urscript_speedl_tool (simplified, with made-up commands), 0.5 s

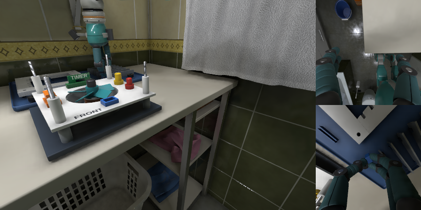R -184 113 493, -1 100 8, -5 -8 100, 2, tips 0 -11 146, 12 10 147, -12 6 146. L -394 -6 -41, 0 100 0, 76 0 65, 126, tips 0 75 145, 12 -74 147, -12 -74 147. Base. Head -40 26. Camera 897, 0 44 90, 100 0 0

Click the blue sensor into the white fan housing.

right: speedl(in_tool([-0.003, -0.133, -0.068, -0.11, 0.13, -0.15]), a=5)
right: rq_move(255)
right: set_thumb([0.000, 0.006, -0.005])
right: set_index([0.000, -0.005, -0.004])
right: set_middle([0.000, -0.003, -0.002])
left: speedl(in_tool([0.000, 0.000, 0.000, 0.00, 0.00, 0.00]), a=5)
left: rq_move(0)
left: set_thumb([0.000, 0.000, 0.000])
left: set_index([0.000, 0.000, 0.000])
left: set_middle([0.000, 0.000, 0.000])
set_base([0.000, 0.000, 0.000])
set_head([0.00, 0.00])
